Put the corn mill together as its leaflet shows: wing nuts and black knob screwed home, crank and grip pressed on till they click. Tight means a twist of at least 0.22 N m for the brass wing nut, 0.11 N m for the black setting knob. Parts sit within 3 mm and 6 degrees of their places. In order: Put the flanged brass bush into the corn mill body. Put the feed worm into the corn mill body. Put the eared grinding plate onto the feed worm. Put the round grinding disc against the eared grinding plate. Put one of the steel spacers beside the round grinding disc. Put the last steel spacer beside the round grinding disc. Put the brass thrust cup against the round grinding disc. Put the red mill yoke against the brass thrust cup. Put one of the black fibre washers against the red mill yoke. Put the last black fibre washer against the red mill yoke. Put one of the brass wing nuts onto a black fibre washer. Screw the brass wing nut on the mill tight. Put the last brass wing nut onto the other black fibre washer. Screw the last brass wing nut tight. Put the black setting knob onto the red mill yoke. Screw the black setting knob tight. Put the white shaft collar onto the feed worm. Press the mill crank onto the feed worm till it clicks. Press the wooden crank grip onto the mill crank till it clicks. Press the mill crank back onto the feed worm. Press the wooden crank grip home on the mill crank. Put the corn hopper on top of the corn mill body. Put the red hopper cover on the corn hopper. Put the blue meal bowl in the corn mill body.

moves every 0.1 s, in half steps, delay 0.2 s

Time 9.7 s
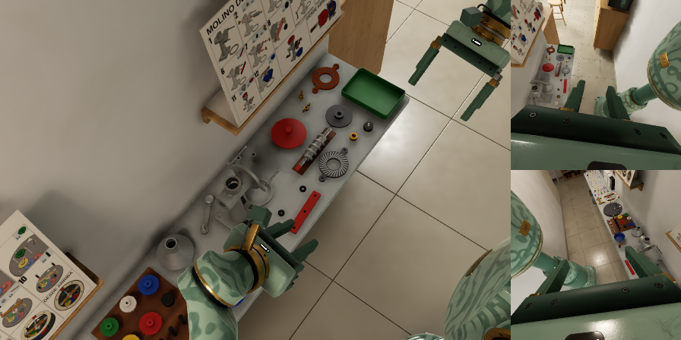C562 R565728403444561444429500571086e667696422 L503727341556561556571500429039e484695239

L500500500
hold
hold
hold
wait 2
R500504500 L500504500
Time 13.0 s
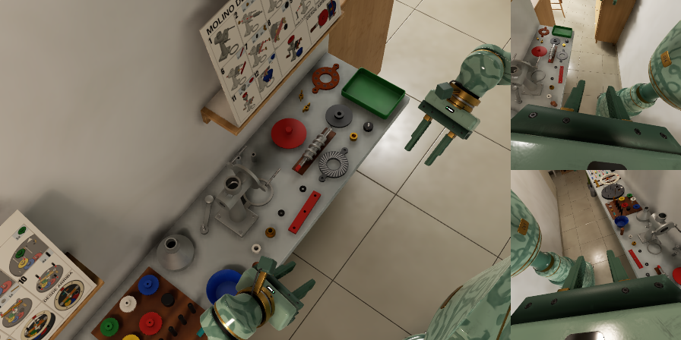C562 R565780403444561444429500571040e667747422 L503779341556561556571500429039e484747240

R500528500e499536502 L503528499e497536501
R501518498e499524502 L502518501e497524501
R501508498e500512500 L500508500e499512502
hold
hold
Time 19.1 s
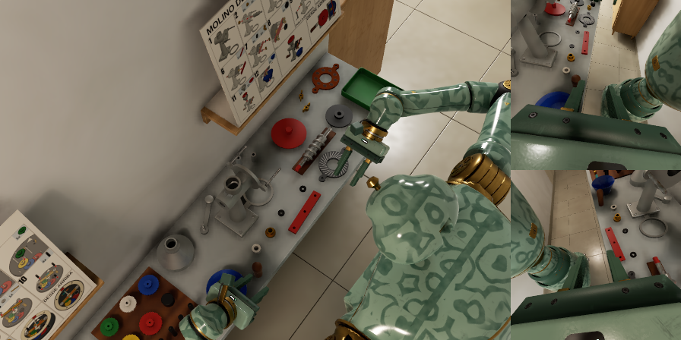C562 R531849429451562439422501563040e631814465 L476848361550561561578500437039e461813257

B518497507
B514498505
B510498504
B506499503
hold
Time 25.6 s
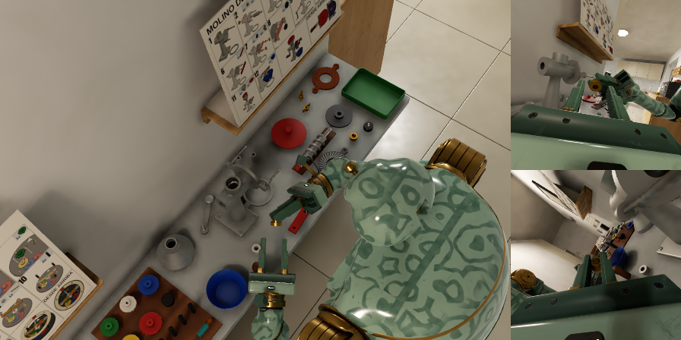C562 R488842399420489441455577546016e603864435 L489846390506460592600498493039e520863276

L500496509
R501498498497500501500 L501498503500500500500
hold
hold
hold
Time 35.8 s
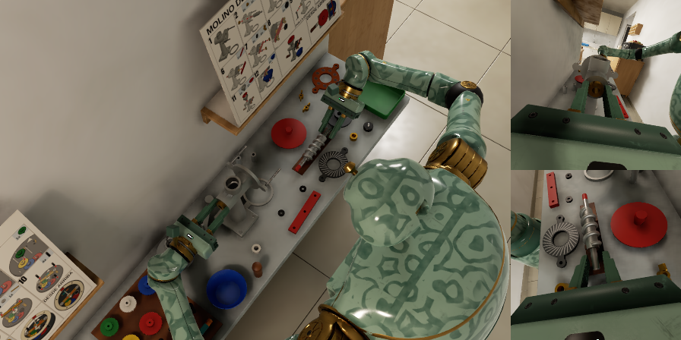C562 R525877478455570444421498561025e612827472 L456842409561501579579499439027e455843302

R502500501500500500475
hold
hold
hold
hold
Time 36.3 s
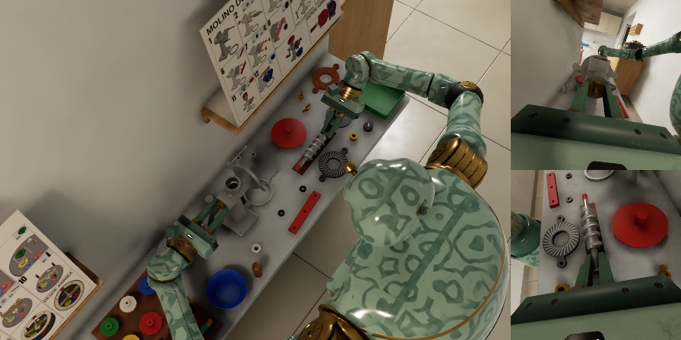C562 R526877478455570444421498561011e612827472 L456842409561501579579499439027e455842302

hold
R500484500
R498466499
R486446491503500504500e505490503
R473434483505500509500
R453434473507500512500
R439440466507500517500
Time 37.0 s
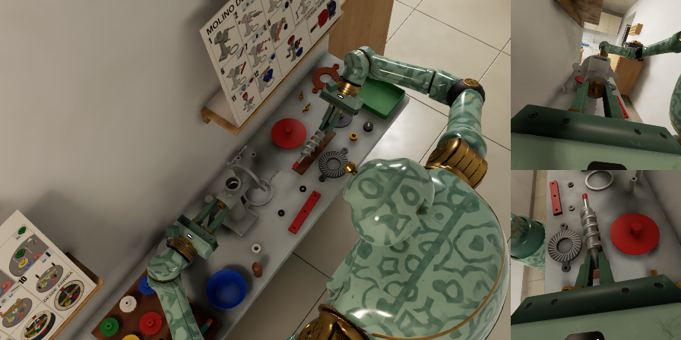C562 R523869477455571446421496561011e613825472 L456842409561501579579499439027e455843302

R440450464507500517500
R452460470508500515500
R458462473507500512500
R458464476506500512500
R458464476506500512500
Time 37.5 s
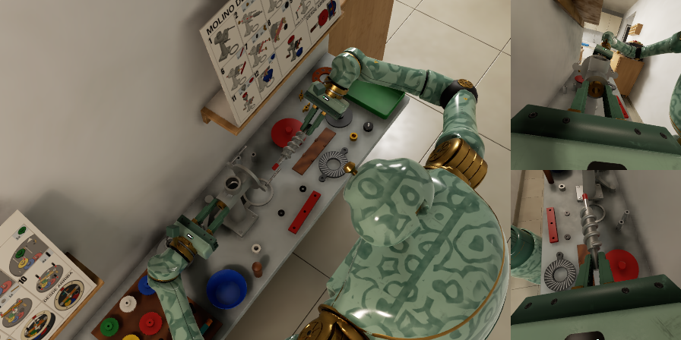C562 R508854468445570453423480560011e607826473 L456842409561501579579499439027e455842302

R458466476507500512500
R458466476507500512500
R459468474506500510500
R462476468503500508500e466516497
R466484464e465520494
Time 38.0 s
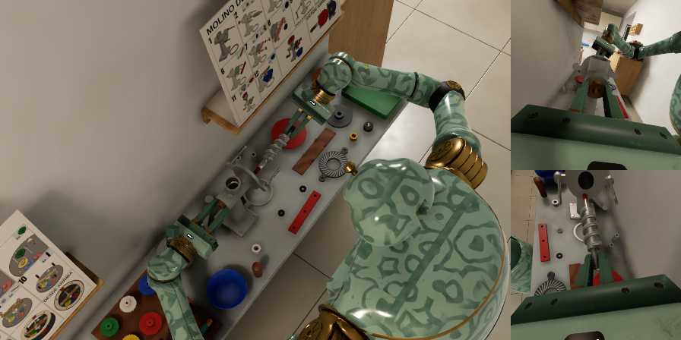C562 R496846461439568458425469559011e599828474 L456842409561501579579499439027e455842302

R476492471
R485496481499500502500
R492496489
R498496495
R501498498
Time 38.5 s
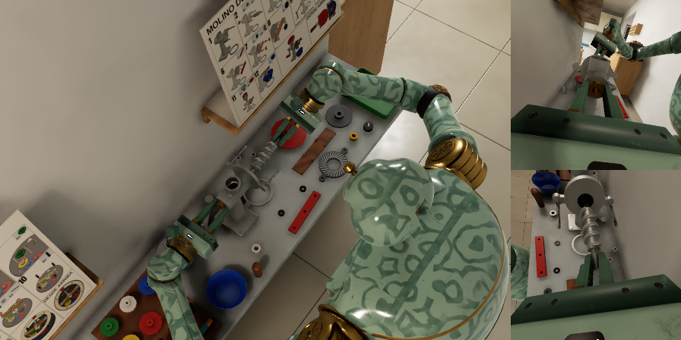C562 R490844454438567459426467558011e593831473 L456842409561501579579499439027e455843302

hold
R502498501498500504500
hold
hold
hold
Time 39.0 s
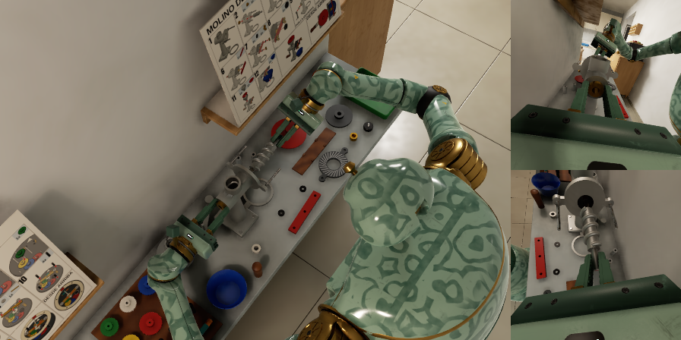C562 R490844454437566459426466559011e593832473 L456842409561501579579499439027e455843302

hold
R496496494
R491496487
R486496482500498500500
R485496480
R488496483
R491496487
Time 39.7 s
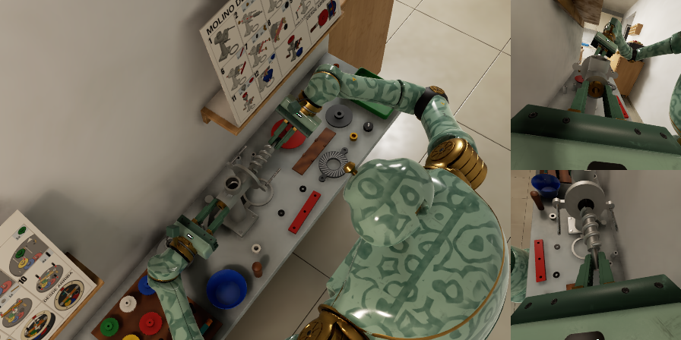C562 R488844451438567459425467558011e590832473 L456842409561501579579499439027e455843302

R494498490
R497498492
hold
R501496498
hold
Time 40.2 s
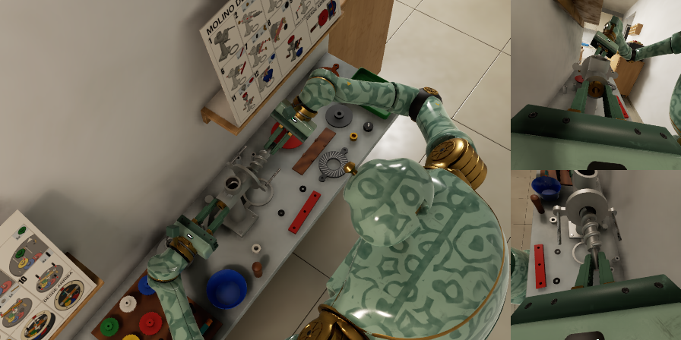C562 R486844448438567459425466558011e588833473 L456842409561501579579499439027e455843302

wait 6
R496496494
R491496487
R488496483
R486496482
R487498481
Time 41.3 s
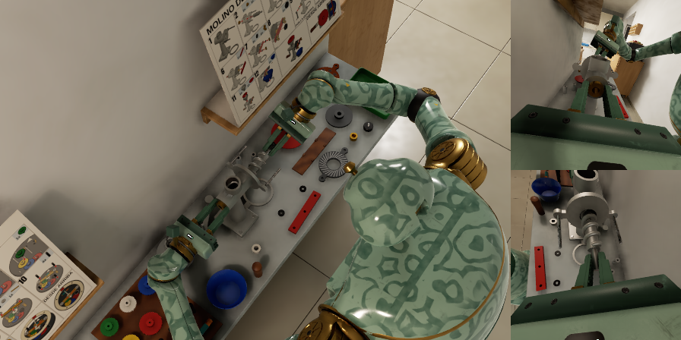C562 R484844446438567459425467558011e586833472 L456842409561501579579499439027e455843302

R485498480
R490496484
R493496488
R494498490
R495498493
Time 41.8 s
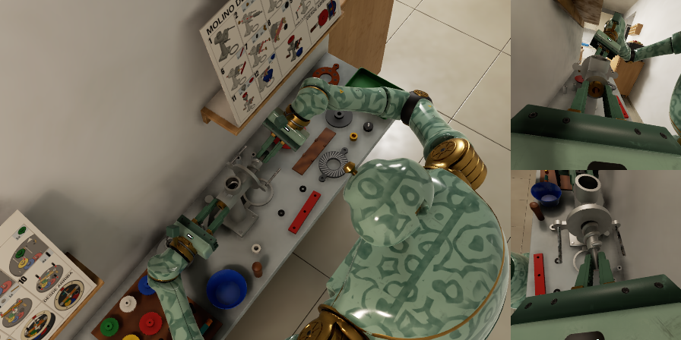C562 R481844441438567459425467558011e582834471 L456842409561501579579499439027e455843302

hold
hold
hold
R495496491
R486496482
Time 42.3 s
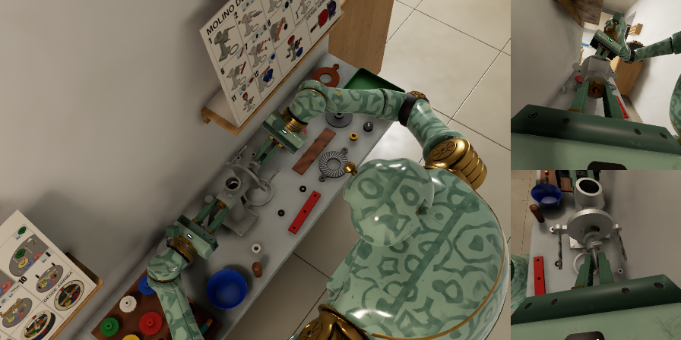C562 R479844440438567459425466558011e580834471 L456842409561501579579499439027e455843302

R480496473
R478496472
R480496473
R484496479
R489496486
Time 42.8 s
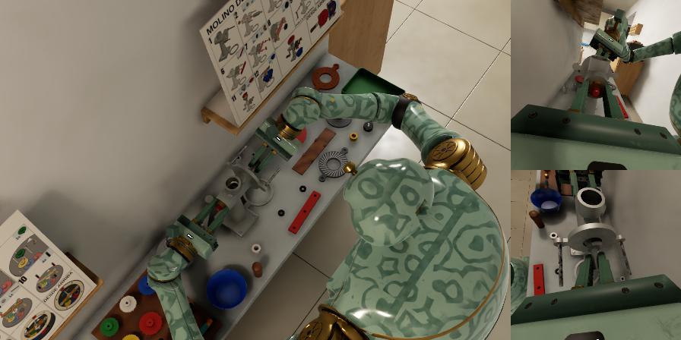C562 R475844434438567459425467557011e575835470 L456842410561501579579499439027e455843302

R494496490
hold
hold
R501496498 L504498502
R502498501500500500512 L502498501500500500512
hold
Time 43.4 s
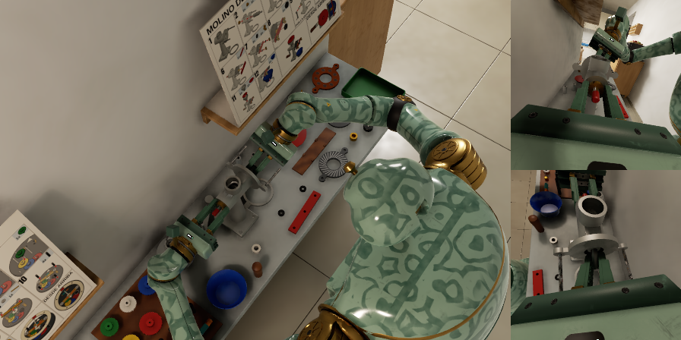C562 R473844431438567459425467557011e572836469 L456842410561501579579499439027e455843302

hold
hold
R502500501 L501500498
R508498506 L495500491
R516498517e515504501 L486498482
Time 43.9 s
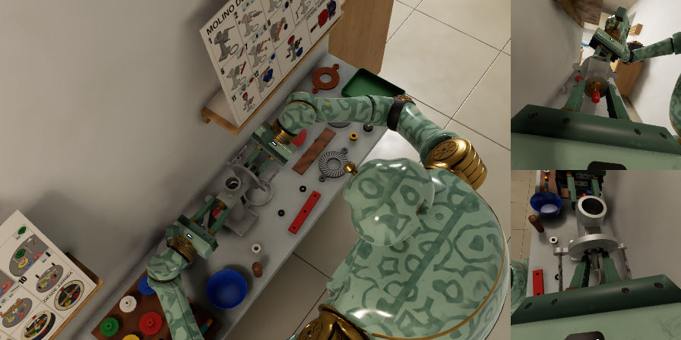C562 R473844431438567459425467557023e572835469 L456842410561501579579499439039e455843302

R527500531 L475498468
R535500543 L469500458
R537498547 L473500465
R537498542 L483498476
R527498531 L492498489
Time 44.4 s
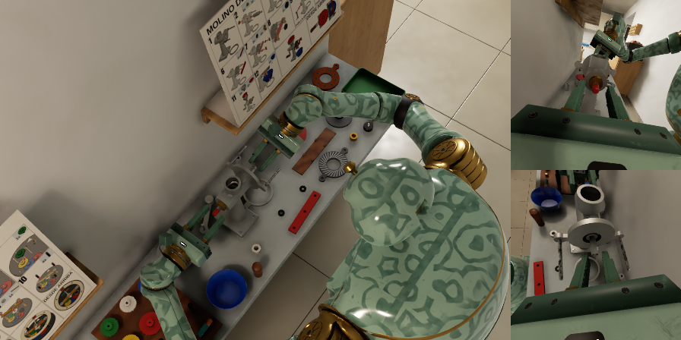C562 R478844438438567459425466558023e578835470 L451842403561501579579499439039e454841298

R515500519
R507500508
hold
hold
R500500500
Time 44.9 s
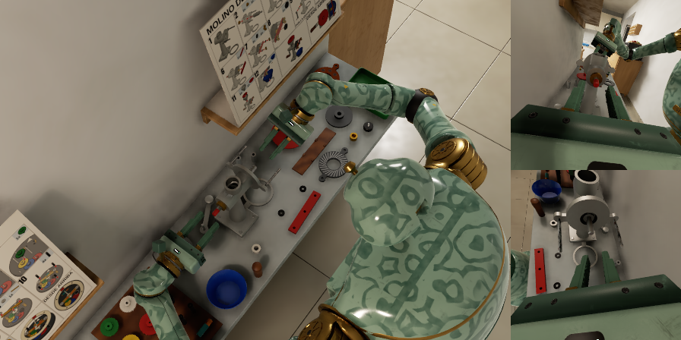C562 R484844445438567459425467558023e585833472 L449842400561501579579499439039e454840296

R502500501 L502500496499500502500
R511504501503500495500 L506500492496500503500
R523512502505502489500 L513502482493500505500
R541524507510504480500 L521506466486500511500
R557532510513504473509 L530508452481500517500
R565536512515504469500 L536508444477500520500
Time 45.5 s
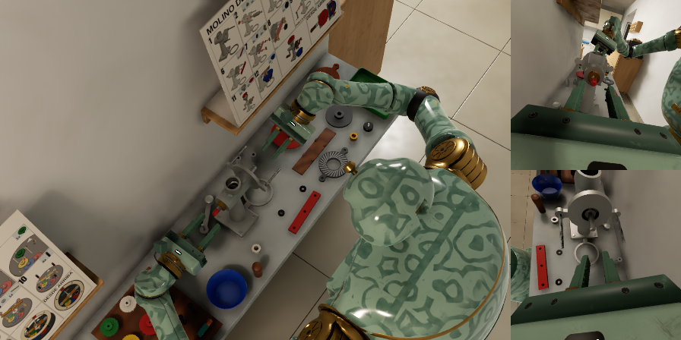C562 R487846446442571461424469558023e588831474 L450843398561506579579499439039e454838290

R567538512516504468540 L538510439474500521500
R569538513516506468540 L537510438473502520500
R569538513516506466534 L535510437473502520500
R570538511518506467500 L535508437473502520500
R569536513517506468500 L537508438474500521500
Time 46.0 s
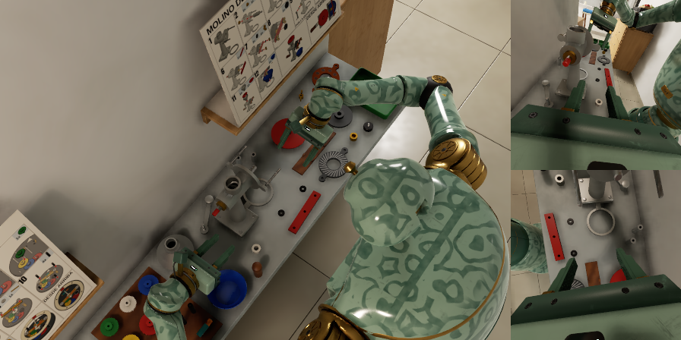C562 R505856450463590475420483558086e595823477 L460846382557535574579499439039e454825272

R569536513517506468500 L534508443477500520500
R569536513518506467500 L528508451479502516500
R565538512517504468500 L516504466484502510500
R557536512515504474500 L510502480490502506500
R537536507509504482500 L505500489
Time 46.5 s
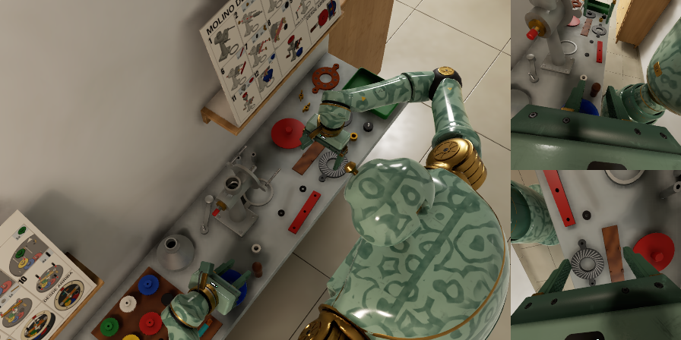C562 R523866454490599493421497561096e598818479 L468848368549559564579500439039e456811261

R517532502
R504522500
R500510500
hold
hold
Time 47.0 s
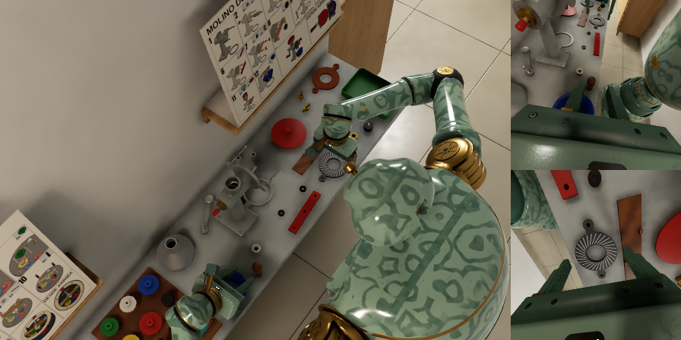C562 R530874455501600498422502562096e599819478 L469848366549562562579499439039e456810261

hold
R502514501
R502528501
R502526501503498499500 L502500501
R501516498
R501510498500500500500
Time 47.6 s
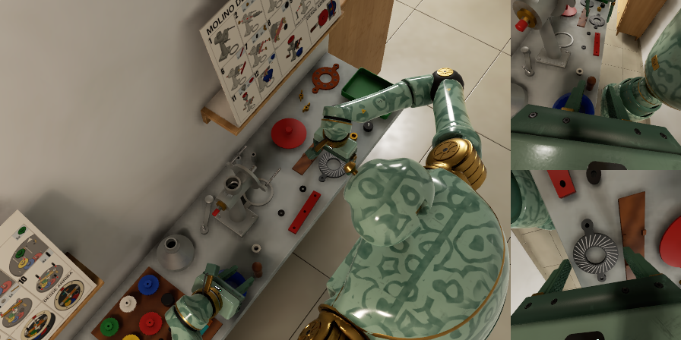C562 R530878455501600498421502562095e599821478 L469848366549562562579499439039e456810261

R501510498496500498460
R500510500497500496460e500512496
R503510499497500496460
R504508497497500496490
R504508497497500496490
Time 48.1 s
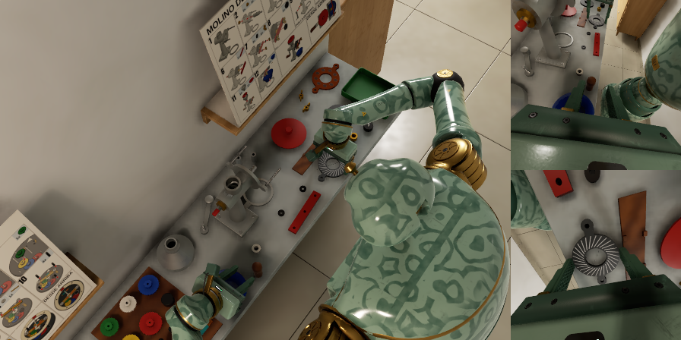C562 R530879456500600500421499562083e599822477 L469848366549562562579499439039e456810261

R504508497497500496490
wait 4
R504496497
R504480497
R501458498496502498500
R498448499496508503500 L501498498
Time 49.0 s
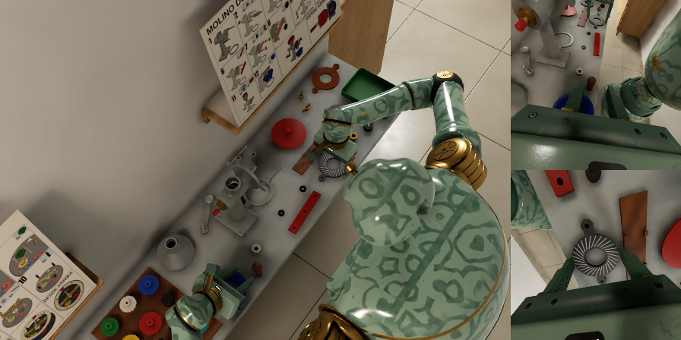C562 R530878455501600499422501562083e599822477 L469848366549562562579499439039e456810261

R495458497494520504500
R490478497490530502500
R489490499489534504500
R490492497489534504500
R490492497489534504500
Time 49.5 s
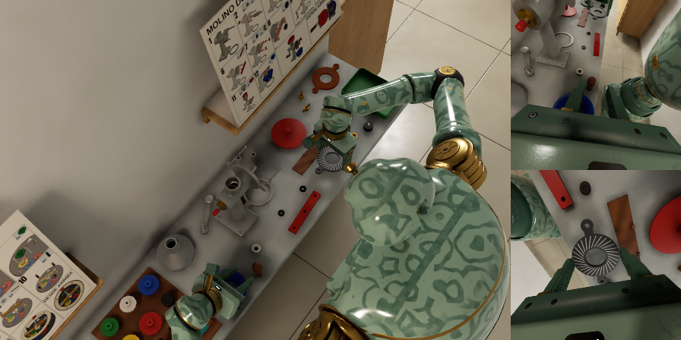C562 R529869455499600493433504574083e599819478 L469848366549562562579499439039e456810261

R488492497489536504500
R487492498488536503500
R489492499488534503500
R490492497488536503500
R490492497488536501500
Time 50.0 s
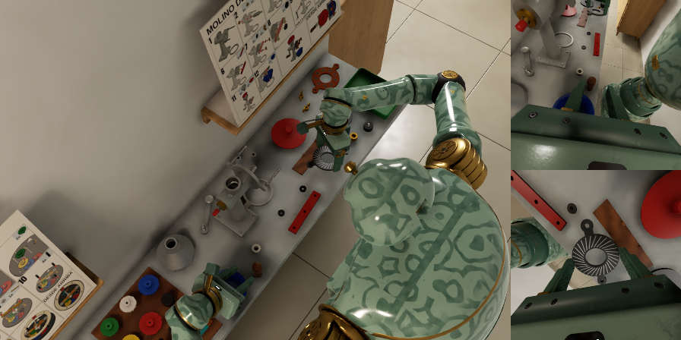C562 R525867454492598484461512591083e600822477 L469848366549562562579499439039e456810261

R490492497487534500500
R490492497485534499500
R490492497484534497500e499520493
R489492499486532498500
R490492497484532497500
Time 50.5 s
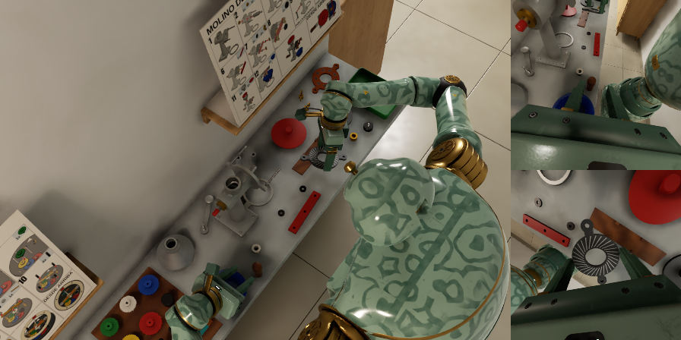C562 R522865454485595474496526597083e601826475 L469848366549562562579499439039e456810261

R490492497484534497500
R490492497484534497500
R490492497484532497500
R490492497482532496500
R489492499482532496500
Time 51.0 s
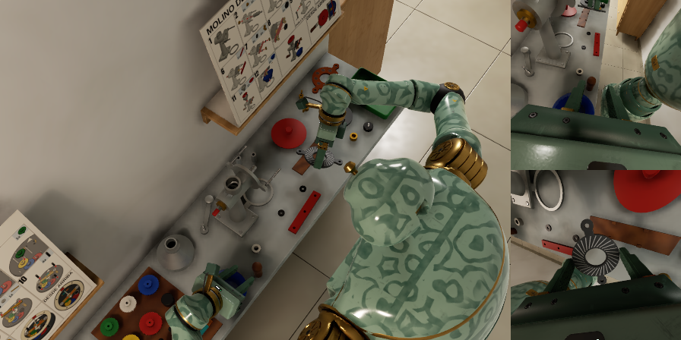C562 R519864453479591465526539588083e601830473 L469848366549562562579499439039e456810261

R489492499483532494500
R490490497481532493500
R490490497481532493500
R490492497481530493500
R490492497480530490500e491522487
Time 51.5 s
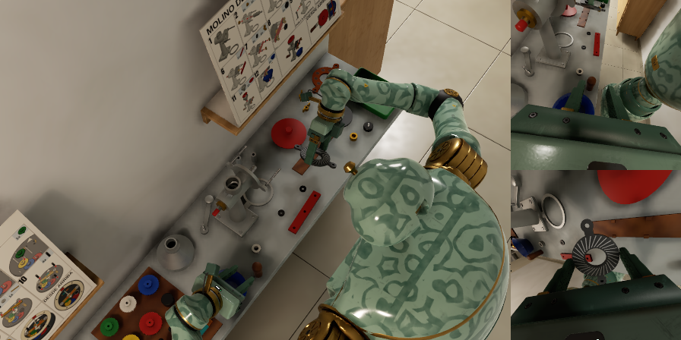C562 R516862453473586457553550568083e601834471 L469848366549562562579499439039e456810261

R489490499480530490500
R487492498480530490500
R490492497479528492500
R490492497478528491500
R490490497478528490500
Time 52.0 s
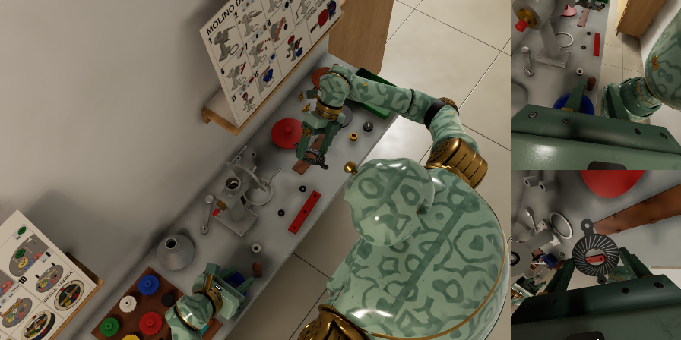C562 R513860452467580450574555540083e599839467 L469848366549562562579499439039e456810261

R490490497479528488500
R489490499477528489500
R489492499477526489500
R490492497477526489500
R490490497477526489500
